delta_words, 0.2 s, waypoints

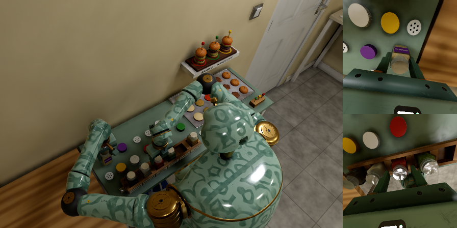R 37 1050 573, 0 100 0, 79 0 62, 56. L -209 1081 591, 0 100 -1, -82 -1 -58, 47. Base. Camera 1144, 7 78 62, 100 -9 0

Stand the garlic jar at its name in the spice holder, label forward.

R right 30 up 29 away 25 tipaway 1 close 6 L right 34 up 72 away 7 tipaway 1 close 10 B500500500
